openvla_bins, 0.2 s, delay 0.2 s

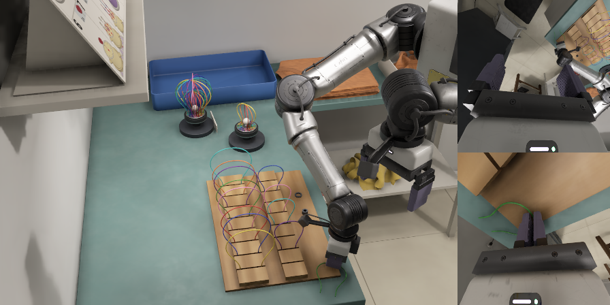R 274 283 1495, -8 81 59, 30 -54 79, 5. L 282 56 988, 3 80 60, -60 -47 65, 94. Base. Camera 1976, -3 -80 -60

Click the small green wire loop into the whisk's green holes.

127 119 121 128 128 128 1 128 128 128 128 128 128 255 128 128 128
